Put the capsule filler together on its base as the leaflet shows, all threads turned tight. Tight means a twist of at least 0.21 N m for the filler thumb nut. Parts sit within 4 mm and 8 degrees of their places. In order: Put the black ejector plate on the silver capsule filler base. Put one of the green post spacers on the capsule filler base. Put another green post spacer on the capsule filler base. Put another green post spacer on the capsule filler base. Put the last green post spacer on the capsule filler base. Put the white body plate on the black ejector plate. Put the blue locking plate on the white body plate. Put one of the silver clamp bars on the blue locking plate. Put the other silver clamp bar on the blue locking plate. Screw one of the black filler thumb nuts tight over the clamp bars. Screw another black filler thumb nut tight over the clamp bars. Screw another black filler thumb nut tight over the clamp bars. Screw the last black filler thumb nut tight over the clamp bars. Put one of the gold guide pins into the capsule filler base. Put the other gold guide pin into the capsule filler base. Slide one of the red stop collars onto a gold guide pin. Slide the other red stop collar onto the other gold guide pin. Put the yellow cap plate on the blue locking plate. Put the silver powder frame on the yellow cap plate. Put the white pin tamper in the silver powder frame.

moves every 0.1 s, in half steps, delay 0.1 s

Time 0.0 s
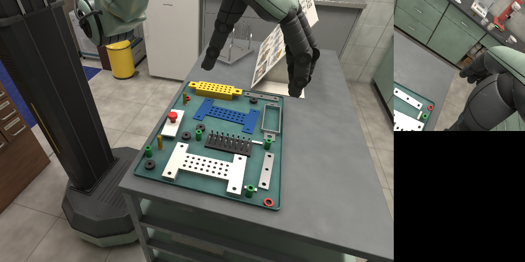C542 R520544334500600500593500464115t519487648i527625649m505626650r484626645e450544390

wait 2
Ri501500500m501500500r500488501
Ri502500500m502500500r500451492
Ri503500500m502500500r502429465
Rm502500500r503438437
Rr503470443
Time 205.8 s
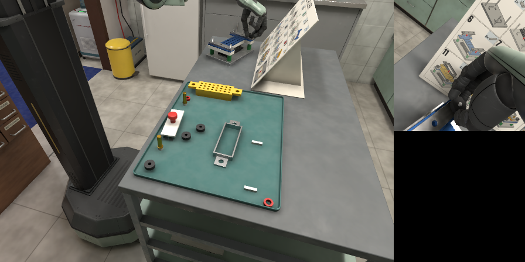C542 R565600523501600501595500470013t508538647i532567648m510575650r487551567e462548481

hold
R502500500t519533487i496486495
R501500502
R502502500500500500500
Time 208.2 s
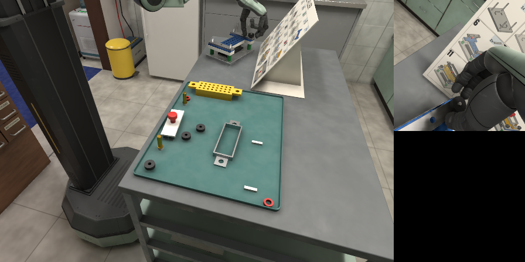C542 R565599523500600500599500485034t519529649i531583649m508582650r487548579e461550479

Rt502502500
hold
Rt501500500
Rt499499500
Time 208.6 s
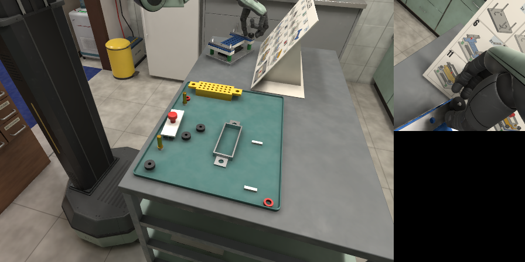C542 R565599523500600500599500485032t520531649i531583649m508582650r487548580e461550479

R500500498500498500500
R500500498500490500500
R499500496500478500500
R499502494500474500500
R499502494500472500500
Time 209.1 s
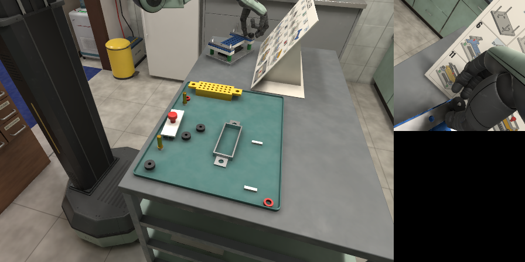C542 R565599523500600500600500494033t519530649i531583649m508582650r487548580e460551477

R499500498500462500500
R500500500500454500500
R500500500502466500500
R500500498
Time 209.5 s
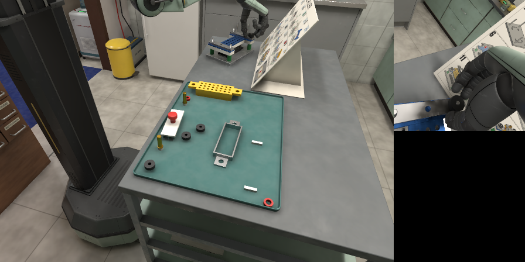C542 R565599522500600500598500522033t519530649i531583649m508582650r487548580e460553473

hold
hold
Rt500503500i500498501m500497500
Rt500505500i500497501m500495500
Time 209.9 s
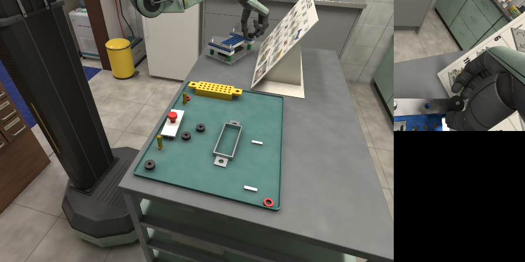C542 R565599522500600500596500527033t519530649i531583649m508582650r487548580e460553472

Rt500505500i500496500m500495500
Rt500505500i500494500m500495500
Rt500499500i500494500m500495500
Rt500499500i500495500m500495500
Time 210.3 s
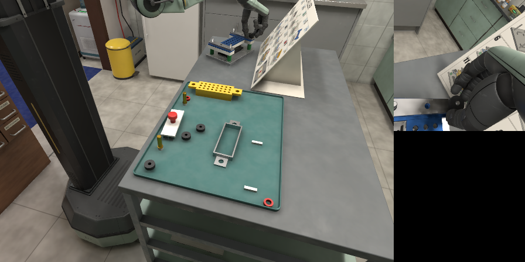C542 R565599522500600501596500527024t520534649i531578650m508577650r487548580e460553472

Ri500494500m500499500
Ri500494500
Ri500494500
Rt501513497i499495498m500493497r500500499
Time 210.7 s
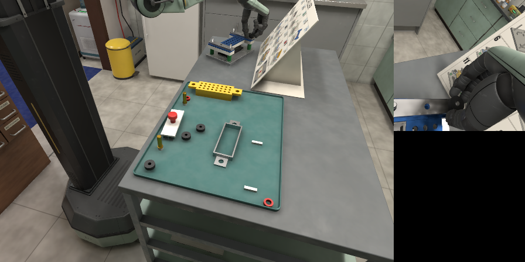C542 R565599522500600501596500527022t519533649i531572651m508575650r487548580e460553472

Rt502525492i498490495m499487494r500500497
Rt504535487i497484493m499482492r500500496
Rt503531489i497485494m499484494
Rt502523493i498488496m499488496r500500496
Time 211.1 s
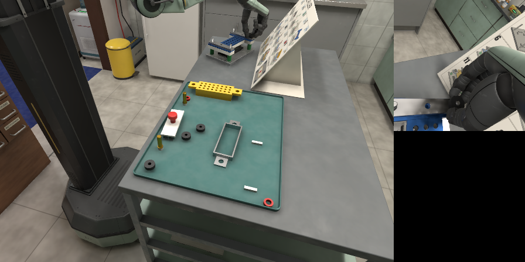C542 R565600522500600500596500527017t520536648i531571650m508573649r487548576e460553472

Ri498489496
Rr500500497
Rr500501497
R500500500
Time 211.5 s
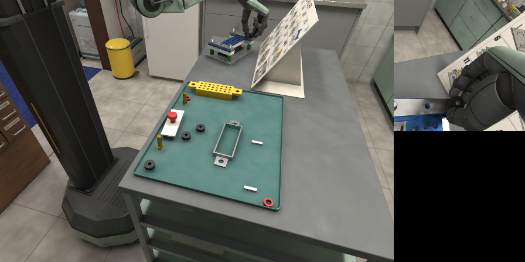C542 R565599522500600500596500527017t520536649i531571650m507573650r487548573e460553472

R500500500500510500500r500501497
R500500500500532500500
R500500500500550500500r500501497
R500500500498556500500t503524492i497488496m500488495
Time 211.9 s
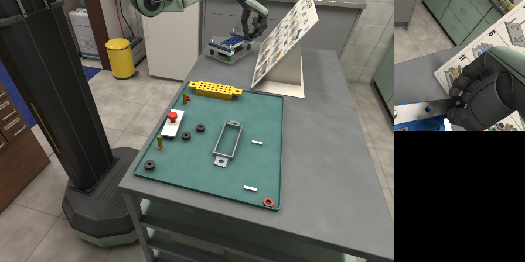C542 R565600522500600501599500511016t518537648i532571650m507572650r487549570e460553473

R500500500498556500500t506524492r500502498
R500500498500558502500t509527491i497487495m500485493
R501500496500558502500t512530489i497487495m499483492
R499500496498558500500t515531488i496487494m499481491
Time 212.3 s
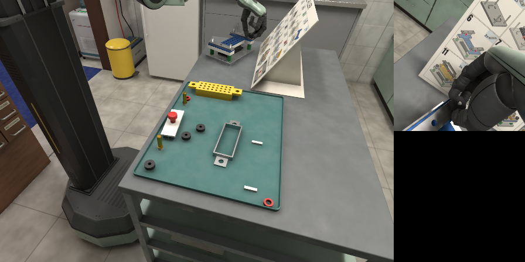C542 R565600523500600501595500469014t511538647i532568649m508574650r487551567e462549480

R499500496498558500500t517532488i496488495
R498498493500558502500t521533488i496486495m499478490
R496498493500548502500t525533488
R493498494500526502500t529533488m497477490
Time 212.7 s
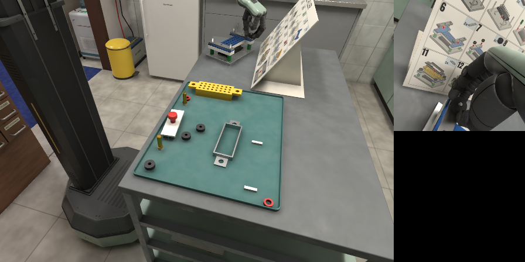C542 R566600523501600500575500434012t503539646i531566649m510574650r487552567e468539489

R493498494500510502500t530534487
Rt532534487
R499496498500500500500
Ri495486493
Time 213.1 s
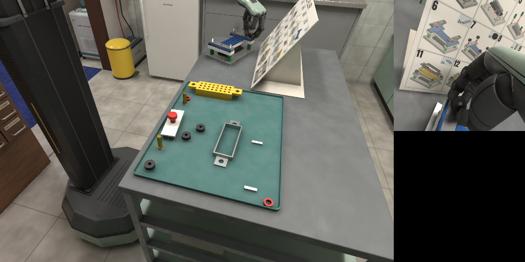C542 R566600523501600500571499430011t504540646i532566649m506574651r487552567e470536491

hold
R500498498
Ri495484493m501478489
Rt515520495i497491496m501487494
R500496498t502502500i500499500m500499500
Rt500499500i500501500m500501500
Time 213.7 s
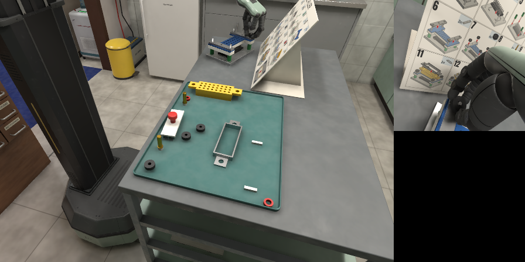C542 R566600522501600501572500431011t505540646i533566649m506573651r487552567e469537491

hold
Rt501500500i500501500m500501500
Rt502500500i500501500m500501500
Rt502496500i500505500m499505500
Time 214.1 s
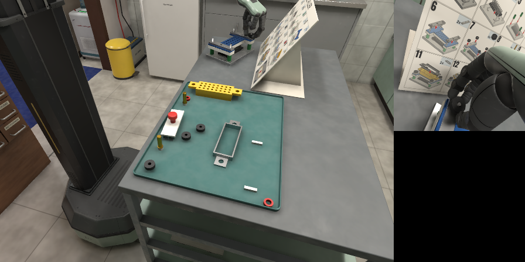C542 R566599522501600500571500430015t503537646i533568649m505575651r487552567e470536491

Rt509493501i499513500m501507499r500498505
Rt513491502i499514500m502508499r500499506
Rt513494502i498510500m503504499r500499506
Rt508499502i499503501m502501500r500499507
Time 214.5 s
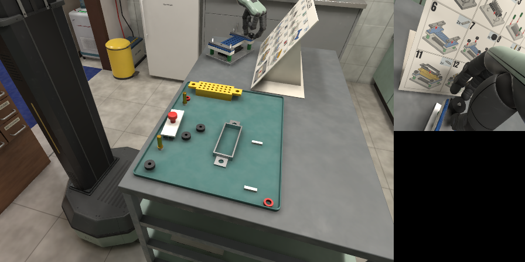C542 R566599522501600500571500430033t514529648i532581649m507582650r487550572e470536491

Rt503501501r500499506
Rt501502500r500499505
hold
R500500500t501501500
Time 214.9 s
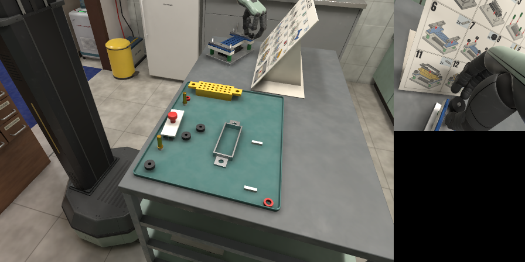C542 R566599522501600500571500430033t519530649i531582650m508582650r487549579e470536491

R500498500
hold
hold
hold
R498500500500486500500
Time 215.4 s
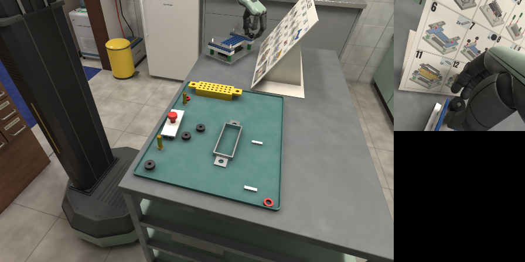C542 R566599522501600500571500430033t519530649i531582650m508582650r487549579e470536491

R498500500500474500500
R497500497500470500500
R497500497500470500500
R499502498500470502500
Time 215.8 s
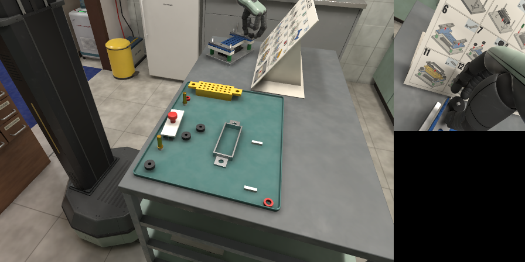C542 R565599522501600500583500444033t519530649i531582650m508582650r487549579e467541488

R498502500500466502500
R500500500500454500500
R500500498500440500500
R500500498502434500500
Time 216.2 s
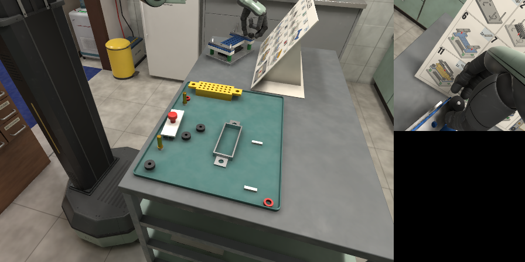C542 R565599522500600499596500473033t520530649i531582650m508582650r487549579e463548482

R500500498502434499500
R500500498502436499500
R500500500502450500500
R500498500502474500500
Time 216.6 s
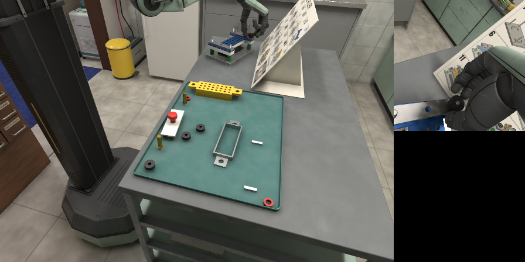C542 R565599522500600500598500521033t520530649i531582650m508582650r487549579e460553474

hold
hold
hold
Rt500504500i499495500m500496500
R500502500t500506500i499494500m500495500
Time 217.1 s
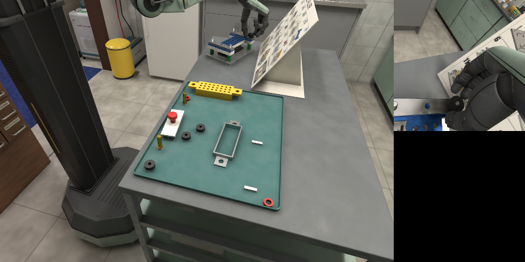C542 R565599522500600500596500528033t520530649i531582650m508582650r487549579e460553472

Ri500493500m500494500
Rt500505500i500493500m500494500
Rt500499500i500494500m500494500
Ri500493500m500498500
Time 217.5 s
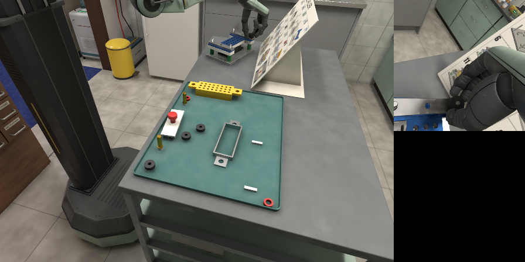C542 R565599522500600500596500527022t520535649i531574650m508576650r487549579e460553472

Rt501512497i499494498m500495498r500500499
Rt502526492i498489496m499490495r500500497
Rt504537486i497485493m499485493r500500496
Ri497484493
